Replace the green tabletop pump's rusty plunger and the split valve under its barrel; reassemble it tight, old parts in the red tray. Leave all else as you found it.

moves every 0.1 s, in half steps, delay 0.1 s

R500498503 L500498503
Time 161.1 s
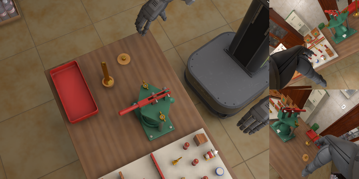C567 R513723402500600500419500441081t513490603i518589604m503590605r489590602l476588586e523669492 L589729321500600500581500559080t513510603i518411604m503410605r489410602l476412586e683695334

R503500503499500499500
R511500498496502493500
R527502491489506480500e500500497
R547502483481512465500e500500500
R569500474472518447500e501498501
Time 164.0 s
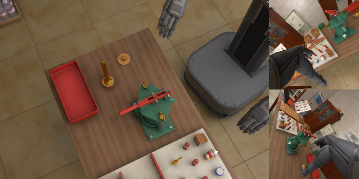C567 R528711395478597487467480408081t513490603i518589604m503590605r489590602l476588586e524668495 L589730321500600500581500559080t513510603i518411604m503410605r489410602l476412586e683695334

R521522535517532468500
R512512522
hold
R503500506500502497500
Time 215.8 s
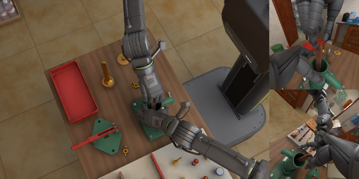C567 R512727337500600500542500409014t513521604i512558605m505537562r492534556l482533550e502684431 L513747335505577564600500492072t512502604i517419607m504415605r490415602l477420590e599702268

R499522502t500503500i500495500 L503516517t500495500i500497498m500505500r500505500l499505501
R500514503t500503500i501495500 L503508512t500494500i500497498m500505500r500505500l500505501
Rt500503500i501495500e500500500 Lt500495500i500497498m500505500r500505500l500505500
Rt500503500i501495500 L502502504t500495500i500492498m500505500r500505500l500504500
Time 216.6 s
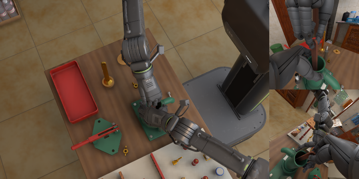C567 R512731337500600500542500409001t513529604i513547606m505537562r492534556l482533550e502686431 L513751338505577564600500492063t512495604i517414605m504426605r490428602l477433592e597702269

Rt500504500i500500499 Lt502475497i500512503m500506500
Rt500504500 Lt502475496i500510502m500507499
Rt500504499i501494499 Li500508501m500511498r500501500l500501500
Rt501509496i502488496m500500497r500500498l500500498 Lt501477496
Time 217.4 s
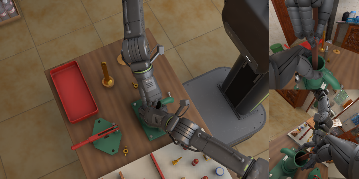C567 R512731337500600500542500409000t513533604i514543605m505537560r492534553l482533548e502686431 L513751338505577564600500492054t513490605i518422607m503425605r490425602l477424591e597702269

Rm500500497r500500498l501500498
Rm500500497r500500498l501501498 L500498503
Rt500511496i502489496r500500498
hold
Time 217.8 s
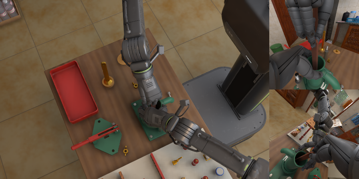C567 R512731337500600500542500409000t513533604i514543605m505537556r492534551l483534545e502686431 L513751338505577564600500492055t513490605i518421607m503425605r490425602l477424591e597702269

Rm500500498r500500498l500500498
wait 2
R502484504m500501499r500501499l500501499
R502468504
R502444504t501512496i502487495r500501499
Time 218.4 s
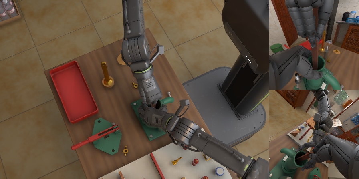C567 R512731337500600500542500409000t513532604i514543606m505537553r492534548l482534543e502686431 L513751338505577564600500492055t513491605i518421607m503425605r490425602l477424591e597702269

R504420505t501515494i503485493
R505406506t502517493i504483492r499501499e511456498
R508390506t502520491i504481491
R508388506t502522490i504480490
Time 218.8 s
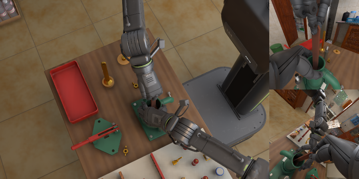C567 R512722337500600500542500409000t513532604i514542605m505538553r492535547l482535543e503682432 L513750338505577564600500492055t513490605i518421607m503425605r490425602l477424591e597702269

R508390506t503524489i505478488
R505404506500502500500t503523489i505477488
R502416507500504500500e514466495
R499426509500510500500e514466501
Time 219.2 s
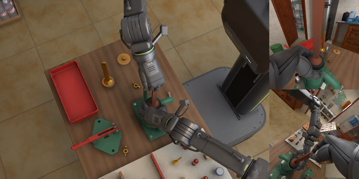C567 R513705338500600500542500409000t512533604i514542605m505538553r491536547l482535543e505675431 L513750338505577564600500492055t513490605i518421607m503425605r490425602l477424591e597702269

R488440516500518500500e513468512
R471452526500528500500t505521490e511474525
R453464537500534500500e507482538
R433484548500540500500e503492547
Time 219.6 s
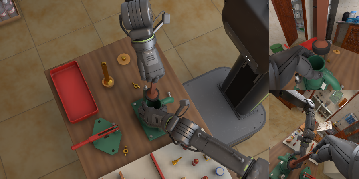C567 R511694340500600500534500406000t511533604i514542605m505538553r491536547l482535543e507669433 L513751338505577564600500492055t513490605i518421607m503425605r490425602l477424591e597702269

R418502551500544500500e501500553 Lt500477496i499506501m501511499
R407520549502548501500e499508549
R404530544502550501500e499510542
R402540535502550501500e498512530
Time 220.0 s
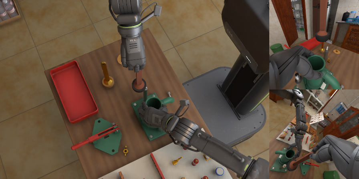C567 R499693347500600500510500401000t512533604i514541605m505538553r491536547l482535543e507668441 L513751338505577564600500492055t512491605i517421607m504425605r490425602l477424591e597702269

R404546529500550500500e497512520
R405550522499550502500e496512509
R404552516499550502500e494514498
R404554509500550503500e492514487
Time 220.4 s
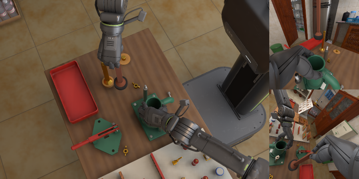C567 R482701352501600500481500402000t511533604i514541605m505538553r491536547l482535543e507670445 L513751338505577564600500492055t512491605i517421607m504425605r490425602l477424591e597702269

R405558505502550501500e492514474
R408560497502550501500e492516464
R410562491499550502500t506522490i504480489e490518456
R412564485499550502500e492520447
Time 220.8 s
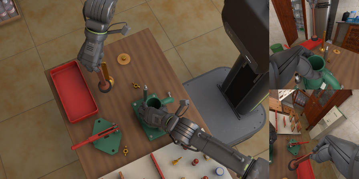C567 R466711353501600500454501411000t511533604i514541605m505538553r491536547l482535543e506673443 L513751338505577564600500492055t512491605i517421607m504425605r490425602l477424591e597702269

R417566481500548503500e493522438
R428564480500544503500e492526432
R443560480500540503500e494526436
R462550484500530503500e497522450
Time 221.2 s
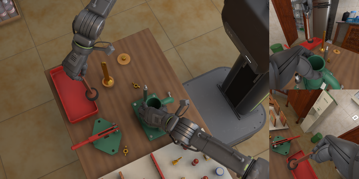C567 R452722350501600500432501427000t512533604i515541605m505538553r491536547l482535543e504676434 L513751338505577564600500492055t512491605i517421607m504425605r490425602l477424591e597702269

R480538490499520502500e498516466
R492522497t507522490e499510482
Re498506489
R502502501500502500500
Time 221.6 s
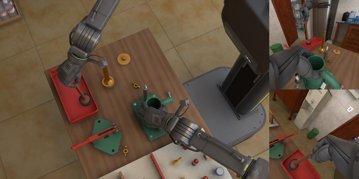C567 R446729348500600500422500437000t512533604i515541605m505538553r491536547l482535543e504679428 L513751338505577564600500492055t512491605i517421607m504425605r490425602l477424591e597702269

hold
hold
R503496502
R502504501
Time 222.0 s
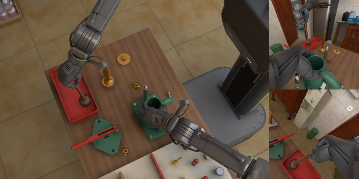C567 R446730348500600500422500438000t512533604i515541605m505538553r491536547l482535543e504679427 L513751338505577564600500492055t512491605i517421607m504425605r490425602l477424591e597702269

R496518499
R495532496
R502538494
R511538491
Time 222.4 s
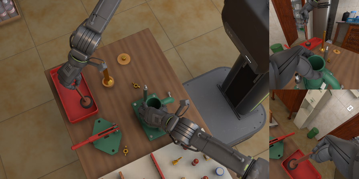C567 R446732348500600500422500438000t512533604i515541605m505538553r491536547l482535543e504680427 L513751338505577564600500492055t512491605i517421607m504425605r490425602l477424591e597702269

R517538490
R516532492
R512526497
R507518500t508522490
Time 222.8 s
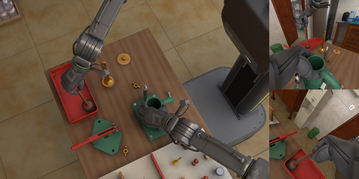C567 R447739346500600500422500438000t513533604i515541605m505538553r491536547l482535543e503683426 L513751338505577564600500492055t512491605i517421607m504425605r490425602l477424591e597702269

hold
hold
hold
R502502501
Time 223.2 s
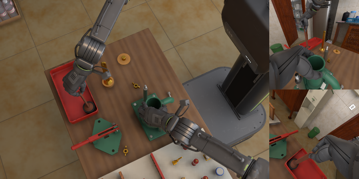C567 R448741346500600500422500438000t514532604i515541605m505538553r491536547l482535543e503684426 L513750338505577564600500492055t512490605i517421607m504425605r490425602l477424591e597702269

R502504501
Rt504523490i504481490
R502504501
hold
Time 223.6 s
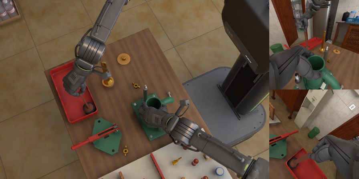C567 R448741346500600500422500438000t515532604i514540605m505538553r491536547l482535543e503684425 L513750338505577564600500492055t512490605i517421607m504425605r490425602l477424591e597702269

hold
R490504517e498504503
R478504533502500501500e496506512
R463502554e494510525
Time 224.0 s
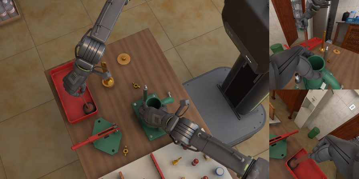C567 R448741346500600500422500438000t515532604i514541605m505538553r491536547l482535543e503684426 L513750338505577564600500492055t512490605i517421607m504425605r490425602l477424591e597702269

R454504570e492514534
R450508575t502522490e492522539
R453514575e492520534
R453522575e494528535
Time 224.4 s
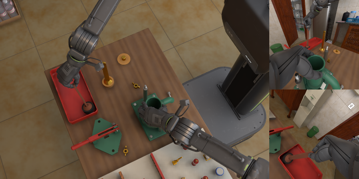C567 R441742355500600500422500438000t516533604i514541605m505538553r491536547l482535543e502685431 L513751338505577564600500492055t512490605i517421607m504425605r490425602l477424591e597702269

R452530576e493532530
R451540573t501522490i505479489e492540521
R451550571e495544516
R453558565e495550506
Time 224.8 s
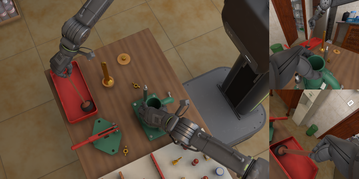C567 R433746367500600500422500438000t516533604i514542605m505538553r491536547l482535543e501690437 L513750338505577564600500492055t512490605i517421607m504425605r490425602l477424591e597702269

R455566561e497554500
R460574555t500521490i505478488e496558492
R463580550
R469584542
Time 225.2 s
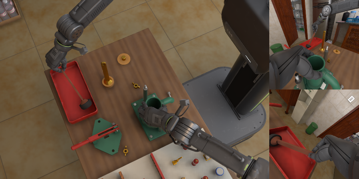C567 R425757377500600500422500438000t516534604i514542605m505538553r491536547l482535543e500698438 L513751338505577564600500492055t512490605i517421607m504425605r490425602l477424591e597702269

R477586535
R484586525
R490580517 Lt502477496i499505500
R495566511
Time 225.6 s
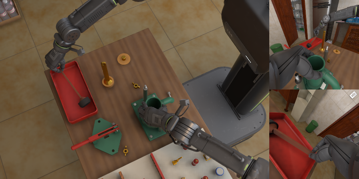C567 R420771383500600500422500438000t515534604i514542605m505538553r491536547l482535543e501709434 L513750338505577564600500492055t512491605i517421607m504425605r490425602l477424591e597702269

R498548506
R503528502
R504512501
hold
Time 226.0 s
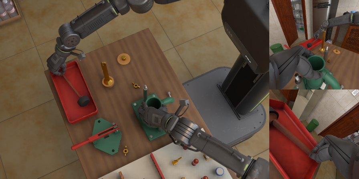C567 R419781384500600500422500438000t514534604i514542605m505538553r491536547l482535543e502717428 L513750338505577564600500492055t512491605i517421607m504425605r490425602l477424591e597702269

Rt501520491i505477487
hold
hold
R504504501t500510496i502488495 L502498501t503468492i499511501m501513499
Rt501500500i500500501 Lt503465491i499512501
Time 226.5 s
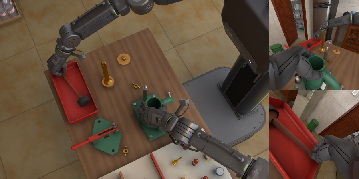C567 R419781384500600500422500438000t514534604i514542605m505538553r491536547l482535543e502717428 L513750338505577564600500492055t512491605i517421607m504425605r490425602l477424591e597702269

R504502501t500499500i499501500 Lt504464490i499514501m501515498r500502500l500502501
R504494501t500499500i499500499 L502496501i499514501
R505478504t500499499i500501499 L502482501
R505460504t500499499i500503499 L503466502
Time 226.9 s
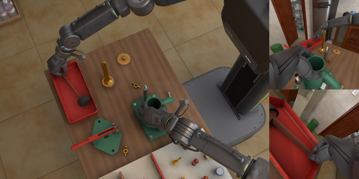C567 R419782384500600500422500438000t514530605i514543605m505538553r491536547l482535543e503718427 L513750338505577564600500492054t512491605i517422607m504426606r490427602l477425592e597702269

R506446499t499493500i498513499m500499503r500500502l500499503 L503448502
R510440490t498485500i498521497m500498506r500499503 L503432502t505463489i500512500m500514498
R520444465t498481500i498523498m500499506r500498506l501498505e492458501 L502418501i500509500m500517497
R532450436500502500500t499489500i500513500m500500503l500499503 L502406501t503475490i501516494m499517497r500505500l500505500
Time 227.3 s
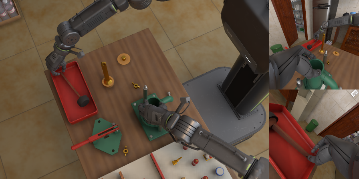C567 R419775384500600500422500438010t514523604i513554604m505537556r491535549l482534545e501713432 L513744338505577564600500492025t513471602i516435609m504432605r490427602l477426592e598700269

R546456410i500504502m500500504r500500503l500500502 L502396501t501483494i501518492m500518497l500510500
R549464412r500500502l500500501 L503404500t497520510i502505498m500498502r500502500l500501499e503462502
R537478443l500500501 L504436501t497519511i501505500m500498503r500505500l500502499
R520490475r500500502 Lt497517509i500504500m499501502l500504500
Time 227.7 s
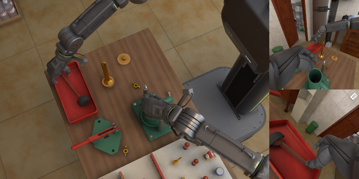C567 R424768372500600500421500438027t513512604i512567605m505536561r491534554l482533548e500705430 L513728338505577564600500492000t515451595i517446605m504450603r490431602l477433592e599694269

Rl501500501 Li500507500m500504501r500505500
Rl501500501 Lt500498501i500506500m500505500r500505500l500505500
Lt500497500i500506500m500505500r500505500l500505500
Lt500506500i500496500m500498500r500510500l500508500
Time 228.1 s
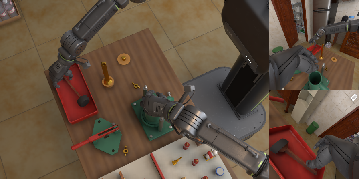C567 R427767368500600500421500439027t513512604i512566605m505536562r491534555l482533549e500703429 L513724338505577564600500492004t512468605i518453606m504450606r490437602l477437592e599692269

L503502500t500513500i500487500m500490500r500503500l500501500
L502506497t500518500i500482500m500484500r500495500l500493500
L501510496t500518500i500481500m500483500r500488500l500486500
L502514494500498500500t500518500i500482500m500483500r500486500l500484499
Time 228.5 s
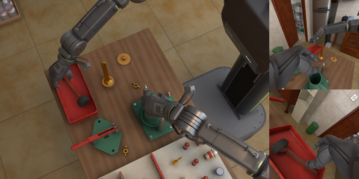C567 R427767368500600500421500439027t513512604i512566605m505536562r491534556l482533550e500704429 L513725338505577564600500492022t513478605i518443606m503443605r490441602l476440592e599692269

L502516494t500518500i500482500m500483500r500483500l500485497
L501520491t500518499i500483499m500482499r500481500l500487496
L501522491t500514499i500488499m500486500l500490496
L501524488500498500500i500493499r500491499
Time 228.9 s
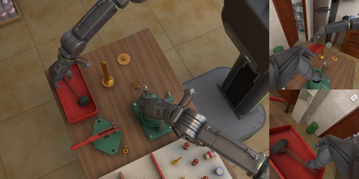C567 R427767368500600500421500439027t513512604i512566605m505536562r491534556l482533550e500704429 L513727336505577564600500493067t512500605i518420606m503421606r490421603l476420590e600693268

L501526488m500497500l500497498
L501528488
L501532488500498500500
L501534488500496500500l500498499
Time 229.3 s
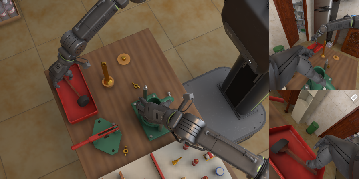C567 R427767368500600500421500439027t513512604i512566605m505536562r491534556l482533550e500704429 L513732334504576564600500494080t512508604i518413605m503413605r490412602l477415587e600696268

L501534491
L502532494
L501528496499498502500
L502526497
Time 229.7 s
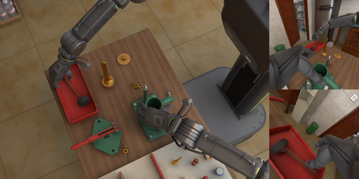C567 R427767368500600500421500439027t513512604i512566605m505536562r491534556l482533550e500704429 L513738332503576564600500495080t512508604i518413605m503413605r490412602l476414587e601698268

L503524500
L503522502500498500500
L501518506
L501514508e492496504
